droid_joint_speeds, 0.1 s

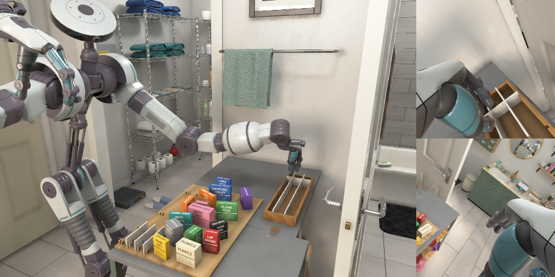R joints 3 77 65 119 90 -107 19, 405 -562 1390, 0 0 -100, 100 0 0, 119, tips 21 -14 152, 30 130 154, 6 130 155. L joints 63 4 -12 61 -29 -98 73, 898 303 925, 2 8 -100, -28 -96 -8, 15, tips 22 -41 154, 34 -78 155, 9 -74 154. Torso joints 526. Base. Camera 951 -1081 1490, -31 90 -29, 95 32 -1

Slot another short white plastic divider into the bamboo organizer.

[0.00, 0.00, 0.00, 0.00, 0.00, 0.00, 0.00, 0.00, 0.000, 0.000, 0.000, 0.000, 0.000, 0.000, 0.000, 0.000, 0.000, -0.37, -0.07, -0.16, 0.78, -0.03, -0.25, -0.28, 0.90, 0.000, 0.000, 0.000, 0.000, 0.000, 0.000, 0.000, 0.000, 0.000, 0.000, 0.000, 0.000, 0.00]
